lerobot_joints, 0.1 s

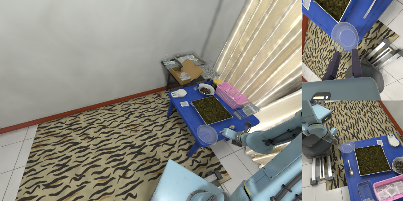R joints 17 37 1 136 110 30 35, 472 -41 156, 40 29 -87, 14 -96 -26, 31. Torso joints 269. Base. Camera 7 223 812, 56 32 -77, 50 -87 0
{"j1.pos": 16.9, "j2.pos": 37.1, "j3.pos": 0.9, "j4.pos": 136.5, "j5.pos": 109.9, "j6.pos": 29.5, "j7.pos": 35.1, "grip.pos": 43, "t1.pos": 269.0, "forward.pos": 0.0, "left.pos": 0.0, "turn_left.pos": 0.0}

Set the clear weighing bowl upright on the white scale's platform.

{"j1.pos": 20.0, "j2.pos": 44.5, "j3.pos": -1.1, "j4.pos": 136.8, "j5.pos": 113.4, "j6.pos": 45.8, "j7.pos": 20.7, "grip.pos": 43, "t1.pos": 268.9, "forward.pos": 0.0, "left.pos": 0.2, "turn_left.pos": 0.0}
